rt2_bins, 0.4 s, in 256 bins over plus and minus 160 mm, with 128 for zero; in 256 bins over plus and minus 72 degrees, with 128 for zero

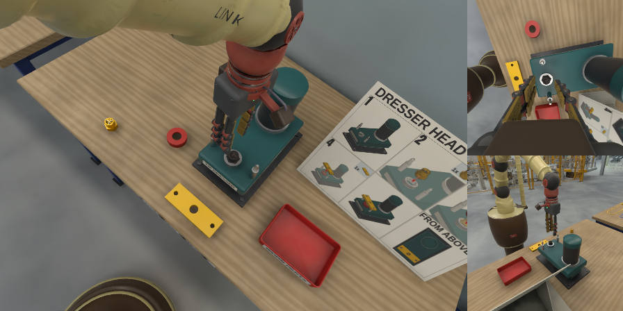R 635 189 1058, 0 1 -100, 100 8 0, 44. Camera 424 9 1514, 36 27 -89, 79 -60 13

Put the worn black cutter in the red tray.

0 131 119 87 128 128 122 171
